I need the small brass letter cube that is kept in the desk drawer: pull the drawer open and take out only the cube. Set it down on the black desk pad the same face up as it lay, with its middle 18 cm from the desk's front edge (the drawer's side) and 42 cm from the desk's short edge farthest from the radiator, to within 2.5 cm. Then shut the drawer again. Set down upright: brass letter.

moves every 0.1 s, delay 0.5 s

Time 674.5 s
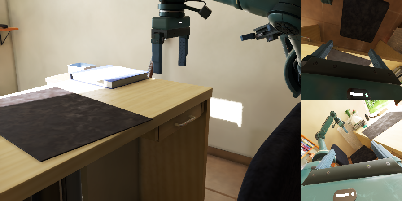C517 R600531556425507435442540571110e680588614 L516545453500600500443500418110e571505404

hold
R500498500 L500498500
R500491500e500491500 L500491500e500491500
R500483500e501483500 L500483500e500482500
R500476500e499477501 L500476500e500477500
R500474500e497474503 L500474500e500477501
R500476500e498477502 L500476500e500478501
R500480500e500480500 L500480500e500480500
R500480500e500480499 L500480500e500479500
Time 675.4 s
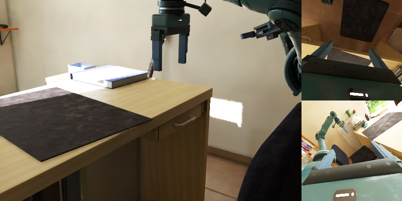C517 R600528556425507435442540571110e680586614 L516542453501600500442500418110e571504404

R500480500e501480499 L500480500e500479500
R500483500e503483497 L500483500e500481499
R500491500e504490497 L500491500e499487498
hold
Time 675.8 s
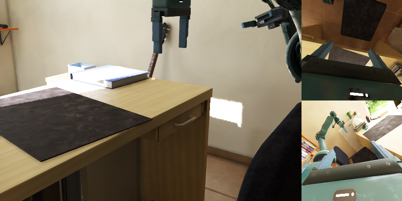C517 R600518556425507435442540571110e679576615 L516531453501600500442500418110e571494405

R500500500
hold
hold
R500500500500500500497 L500499500500501500500
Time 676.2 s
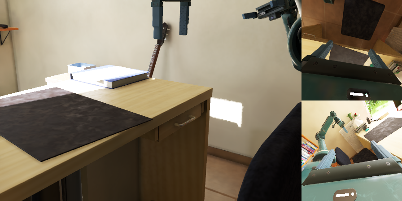C517 R600510556425507435442540571110e680566614 L516523453500600500443500418110e571484404

R497506500503500500500 L500499500500507500500
R494514500507501499494 L500500500500514500500
R491524500511501498500 L500500500500522500500
R488531499514501498493 L500500500500529500500
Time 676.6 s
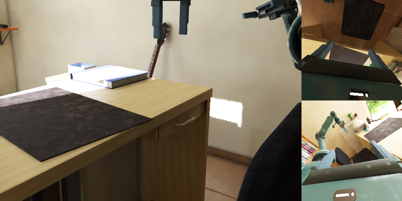C517 R600510556425507435442540571110e680566614 L516524453500600500443500418110e571484404

R486536500516502498500 L500500500500535500500
R485540500518502498492 L500500500500539500500
R485540500519502498500 L500500500500540500500
R484540501519502497493 L500500500500541500500
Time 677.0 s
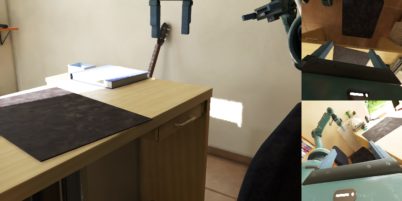C517 R598514556424513436443535574101e681566614 L516523453500600500431500428110e571484404

R484540501519502497500 L500500500500542500500
R485540501519502498493 L500500500500542500500e501498501
R485539501518502498500 L500500500500541500500
R485539501518502497492 L500499500500541500500
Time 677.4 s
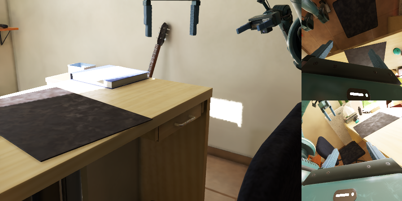C517 R592531555424530443445517582086e681566614 L516523453500600500404501473110e569488403

R485538501519502497500 L499500500500541500500e499501500
R484539501519502498493 L500501500500541500500e502496500
R485538502518502498500 L501499500500537501500
R485538502518502497493 L500500500500532501500
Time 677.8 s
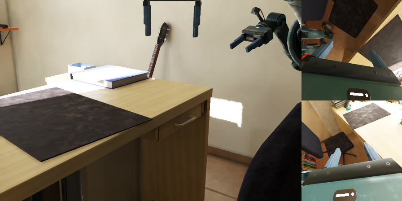C517 R586548556424547456448495585072e678567614 L516524453501600500406501535110e568489403

R484539502519502497500 L499501500500526500500
R485538502518502498493 L500501500500518499500
R485537502518502498500 L501499500500509500500
R485536502518502498492
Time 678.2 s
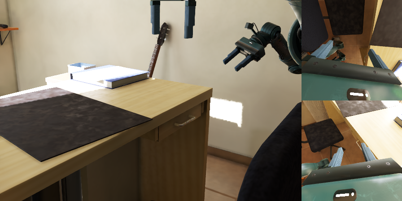C517 R579565556425560473449473582056e672570611 L516523453501600500442500582110e568489403

R487530502515501498500
R489524502512501498500e484491503 L500500500500500500500
R490520501510501499500e472464520
R489521502511501499500e460442526
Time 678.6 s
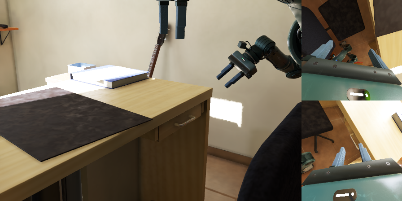C517 R572583557427568493450453573042e666574607 L516524453501600500474500596110e567491403

R489524506512501497500e453434518
R488525508512501497497e454444503
R486527510514501497497e457460490
R484528511515501497500e460473481
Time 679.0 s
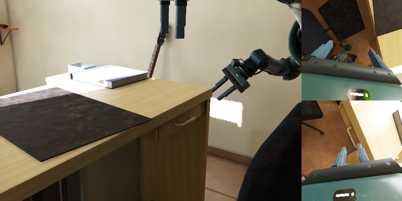C517 R567595557429569509449440562034e659575604 L516523453500600500475500597110e567491403

R486523510513501497500e471487481
R490516508510501498500e481495485
R494509504506501499500e490499491
R497504502e495500495
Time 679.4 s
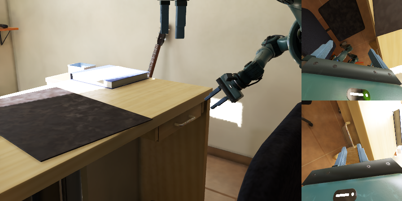C517 R560606561430567525449429548031e636547609 L516523453500600500474500597110e567491403

R499502500
R500501500
hold
hold
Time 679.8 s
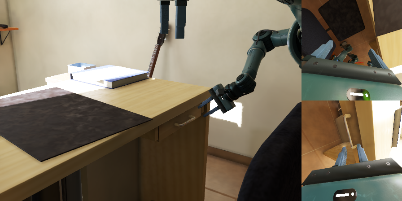C517 R555613564432564536448423538031e627544602 L516523453500600500474500597110e567491403

R496505502
R491510505e496500496
R488514507e494500494
R487515508501500500497e494501493
R488517508e495503493
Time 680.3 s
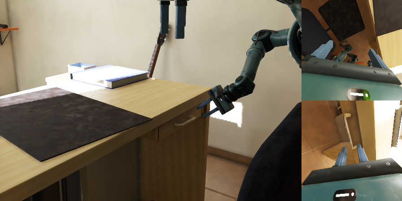C517 R555614565433564537448423537031e626544602 L516523453500600500474500597110e567491403

R487516508e495503493
R488514507e496504494
R491511505e497503495
R496506503
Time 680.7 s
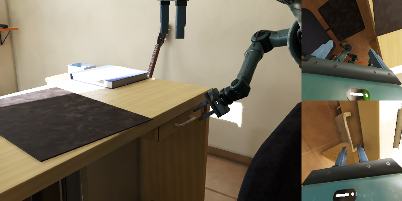C517 R551619567433564537448423537031e625544600 L516523453500600500474500597110e567491403

hold
hold
R500500500500500500479
hold
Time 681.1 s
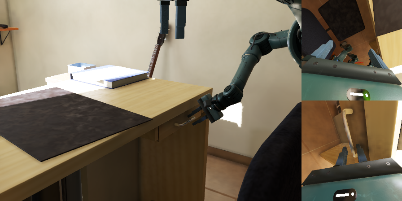C517 R545626570433564537448423537028e622546596 L516523453500600500474500597110e567491403

hold
hold
hold
hold
hold
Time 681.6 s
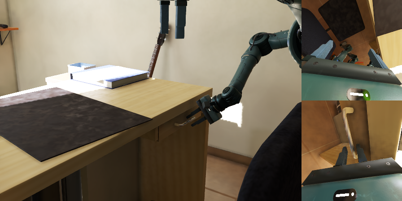C517 R545626571433564537448423537023e622546596 L516523453500600500474500597110e567491403

hold
R508502494499500499500e499497500
R515502489e497495499
R523502484e495493497 L500500500
R529502480e493491495
R535503475e492492493
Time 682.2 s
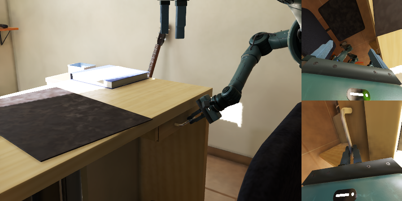C517 R545626571432563538448423536010e622546596 L516523453500600500474500597110e567491403

R541503472e491495490
R543503470e491499488
R543503470e491503486
R542503471e492507485
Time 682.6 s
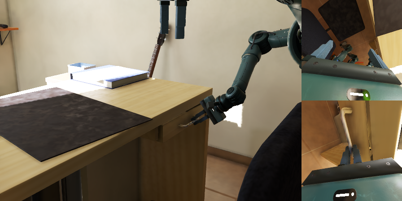C517 R550625567432564537448423537010e621544596 L516524453500600500474500597110e567491403

R540503472e493511484
R535503476e495512485
R529503481e497512488
R522503486e498509491
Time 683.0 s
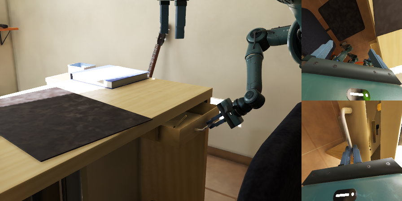C517 R565625556432563537448423536010e617542591 L516523453500600500474500597110e567491403

R516503490
hold
hold
R503503499
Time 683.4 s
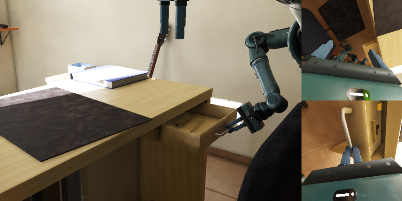C517 R581625545432563537448422536010e614545585 L516524453500600500474500597110e567491403

hold
R503503499499500498500
R505503498498500497500
R508503496496500495500
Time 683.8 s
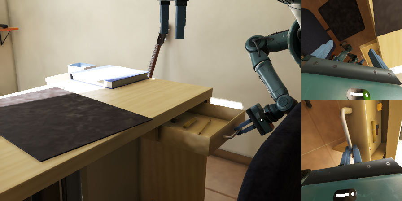C517 R587625541432563537448422536010e613548582 L516524453500600500474500597110e567491403

R512503493495500493500
R514503491494500491500
R518503489492500489500
R520503487491500488500
R521503487491500488500
R520503487492500488500
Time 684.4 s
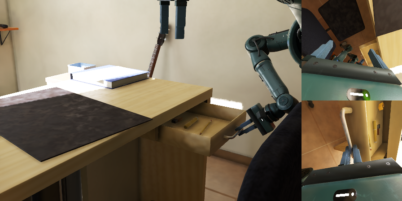C517 R589625540434566536446425538010e614548582 L516524453500600500474500597110e567491403

R517503489493500490500
R514503491494500492500
R511502494496500494500
R508502496497500495500
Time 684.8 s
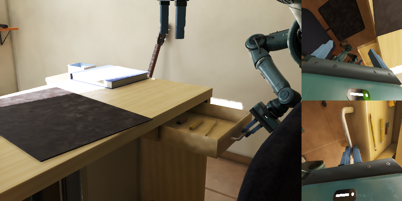C517 R595626535444578529436437545010e615547585 L516524453500600500474500597110e567491403

R505502497
R504502498
hold
hold
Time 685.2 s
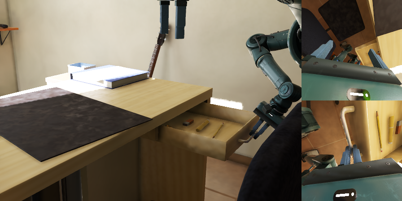C517 R601626531455587521429451550010e617547588 L516524453500600500474500597110e567491403

hold
hold
L499502498
L497506495499499501500
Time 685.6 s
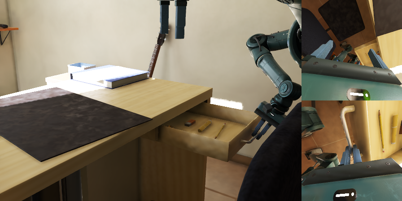C517 R603626530458589519427455552010e617547588 L516524453500600500474500597110e567491403

L496511492499498501500e502505495
L495515489499497502500e504507493
L494520486499497502500e503512491
L493525485498498502500e502516490
L493529485498498503500e502518489
L493534486498498503500e502521489
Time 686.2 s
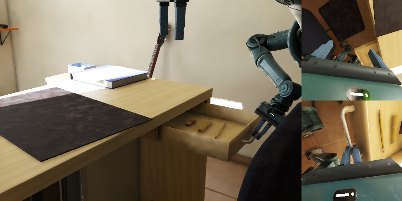C517 R603626530458589519427455552010e617547588 L515525452500600500474500597110e567492402

L494539489498500503500e501524490
L494542494498502504500e501525491
L495544500498503504500e498530493
L496545506498505504500e496530496
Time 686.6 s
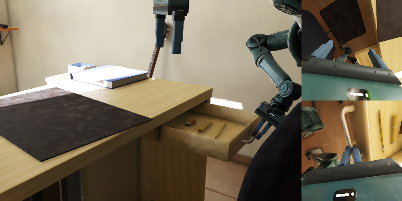C517 R603626530458589519427455552010e617547588 L513533446497600498470502595110e568496398

L498546515499508505500e494532499
L500545524500511506500e491532502
L502543533501513506500e490532506
L504539541501515507500e487531509
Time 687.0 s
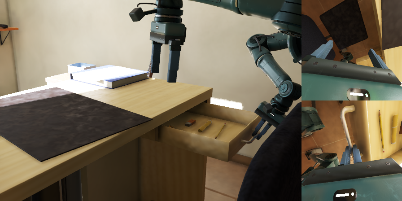C517 R603626530458589519427455552010e617547588 L510550441492600495470503595110e569507394

L507534549502517508500e485527514
L509526556504519509500e485523516
L513521559504520510500e484522519
L517516562504521510500e483519521
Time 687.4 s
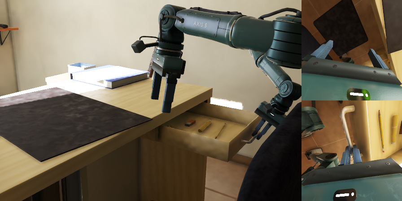C517 R603626530458589519427455552010e617547588 L509570448485599495481502598110e566521393

L522510564505522511500e483516523
R502502499499500499500 L525505561506522511500e484511524
L527501557506522510500e485508523
L530497554506522510500e485504524
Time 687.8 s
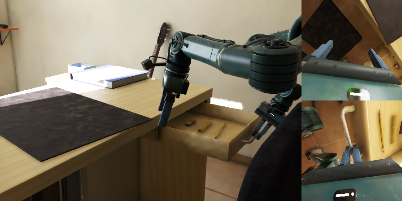C517 R603626530458589519427455552010e617547588 L512584469473596503506498600110e560533399

L532495548506521509500e487502523
L531494541505519508500e488499521
L529494535505517508500e489496520
L526494529504515507500e491497517
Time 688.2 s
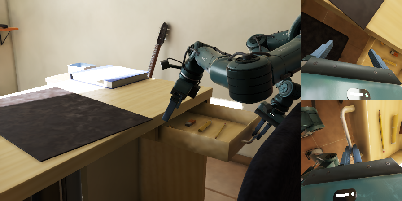C517 R603626530459589519427455552010e617547588 L521589495461590521538495592110e553540409

L524495523503513506500e493498516
L520495517503511504500e495496511
L515497512502508503500e496497508
L509498507501505502500e498499505
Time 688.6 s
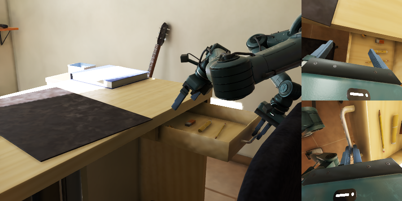C517 R603626530459589519427455552010e617547588 L534587517459582540566496575110e546541420

L505499503e499499502
hold
hold
hold
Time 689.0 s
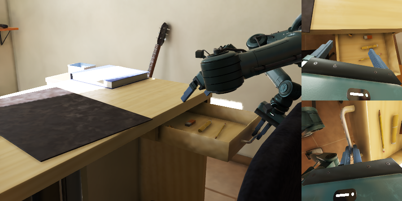C517 R603626530459589519427455552010e617547588 L544585527461576552579499561110e543540427

L498508503501498501491
L495518506502497502472
L493529509504495503500
L491537512505492504463
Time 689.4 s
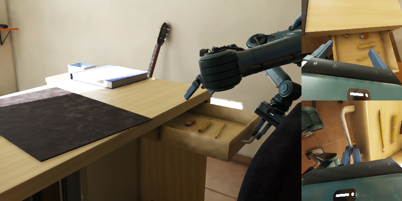C517 R603626530459589519427455552010e617547588 L547584529462574555582500557110e542540428

L490544514505491505500
L488546514505491505471
L487547513506491505500
L487542512506491505487
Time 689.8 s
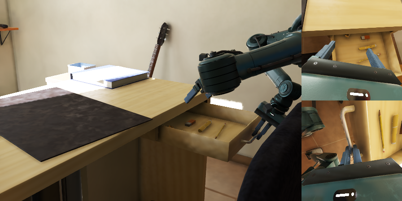C517 R603626530459589519427455552010e617547588 L545589531458572555580501560092e542542430

L490532509504493504500
L493521506502496503500
L495512503501498501500
L498505501501499500500
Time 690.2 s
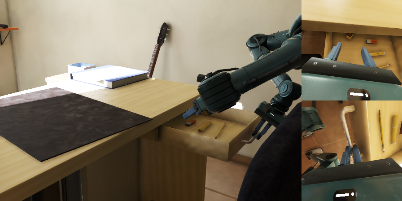C517 R603626530459589519427455552010e617547588 L540611537445564554570500571052e546559438

L499501500
hold
hold
L493503505500501500500
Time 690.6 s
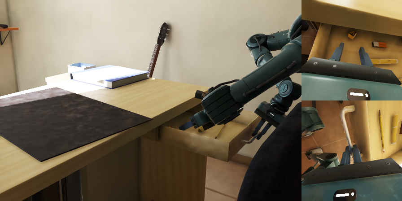C517 R603626530459589519427455552010e617547588 L537621540439559552565501576048e549565443

L486506510499502499500
L481507513498504499500
L479507515499505498500
L480507516
L482505515499502499500
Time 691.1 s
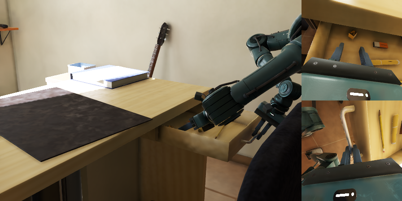C517 R603626530459589519427455552010e617547588 L536622541439559552565500576048e549566443

L485503514499501500500
L488502511
L494502506
L497500502
